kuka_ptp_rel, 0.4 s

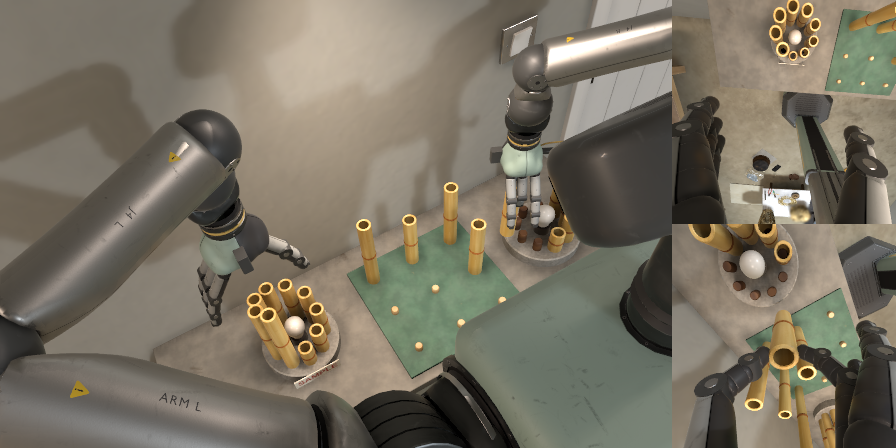R joints 101 45 -120 102 -67 4 -10, 520 -272 1063, 0 1 -100, -90 43 0, 25, tips 0 -23 144, 23 80 144, 0 20 146, -23 79 145. L joints 147 49 -132 123 -75 31 -116, 438 283 1294, 0 0 -100, 0 -100 0, 126, tips 0 76 145, 23 -74 147, 0 -74 147, -23 -74 147. Torso joints 931. Base. Camera -39 272 1953, 60 -17 -78, -44 -89 -15

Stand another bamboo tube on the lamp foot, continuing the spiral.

R: PTP_REL {A1 0.06, A2 -0.57, A3 -5.58, A4 -16.41, A5 3.65, A6 6.88, A7 -25.25}
R: GRIP(10.6)
R: SET_index({index_x 0.0, index_y -0.1, index_z -0.3})
R: SET_ring({ring_x 0.0, ring_y -1.2, ring_z 0.0})
L: PTP_REL {A1 0.11, A2 0.09, A3 0.03, A4 0.17, A5 -0.05, A6 0.01, A7 0.08}
